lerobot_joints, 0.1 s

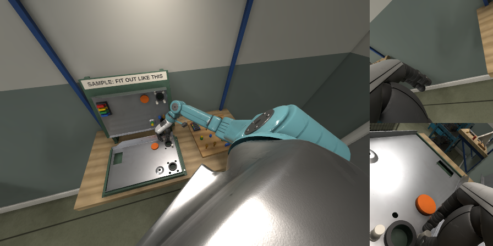R joints 24 38 -16 75 75 -72 -62, 460 -314 42, -4 5 -100, 49 87 2, 3, tips 15 32 124, 16 56 126, 6 45 63. L joints 11 65 -5 144 49 -88 49, 362 302 255, 0 0 -100, -100 0 0, 96, tips 15 12 123, 21 -106 124, 4 -106 125. Torso joints 435. Base. Head -50 46. Camera 84 -61 633, 45 -53 -72, -76 -65 0
{"right_j1.pos": 24.0, "right_j2.pos": 37.7, "right_j3.pos": -16.5, "right_j4.pos": 74.9, "right_j5.pos": 75.4, "right_j6.pos": -72.2, "right_j7.pos": -62.0, "right_grip.pos": 3, "right_thumb_x.pos": 15.2, "right_thumb_y.pos": 32.2, "right_thumb_z.pos": 123.9, "right_index_x.pos": 16.0, "right_index_y.pos": 55.9, "right_index_z.pos": 125.9, "right_middle_x.pos": 6.4, "right_middle_y.pos": 45.2, "right_middle_z.pos": 62.5, "left_j1.pos": 10.8, "left_j2.pos": 65.4, "left_j3.pos": -5.1, "left_j4.pos": 143.9, "left_j5.pos": 48.7, "left_j6.pos": -88.3, "left_j7.pos": 49.2, "left_grip.pos": 100, "left_thumb_x.pos": 15.2, "left_thumb_y.pos": 12.0, "left_thumb_z.pos": 123.1, "left_index_x.pos": 21.2, "left_index_y.pos": -105.7, "left_index_z.pos": 124.2, "left_middle_x.pos": 4.1, "left_middle_y.pos": -106.2, "left_middle_z.pos": 125.3, "t1.pos": 435.3, "forward.pos": 0.0, "left.pos": 0.0, "turn_left.pos": 0.0, "pan.pos": -49.8, "tilt.pos": 46.0}

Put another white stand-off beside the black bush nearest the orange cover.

{"right_j1.pos": 23.9, "right_j2.pos": 37.9, "right_j3.pos": -16.3, "right_j4.pos": 74.8, "right_j5.pos": 75.6, "right_j6.pos": -72.4, "right_j7.pos": -62.5, "right_grip.pos": 5, "right_thumb_x.pos": 15.2, "right_thumb_y.pos": 30.2, "right_thumb_z.pos": 122.9, "right_index_x.pos": 16.0, "right_index_y.pos": 56.9, "right_index_z.pos": 124.9, "right_middle_x.pos": 6.3, "right_middle_y.pos": 45.2, "right_middle_z.pos": 62.4, "left_j1.pos": 10.9, "left_j2.pos": 65.3, "left_j3.pos": -5.2, "left_j4.pos": 143.9, "left_j5.pos": 48.7, "left_j6.pos": -88.4, "left_j7.pos": 49.2, "left_grip.pos": 100, "left_thumb_x.pos": 15.1, "left_thumb_y.pos": 12.0, "left_thumb_z.pos": 123.1, "left_index_x.pos": 21.2, "left_index_y.pos": -105.7, "left_index_z.pos": 124.2, "left_middle_x.pos": 4.1, "left_middle_y.pos": -106.2, "left_middle_z.pos": 125.3, "t1.pos": 435.3, "forward.pos": 0.1, "left.pos": 0.0, "turn_left.pos": 0.0, "pan.pos": -49.8, "tilt.pos": 46.0}
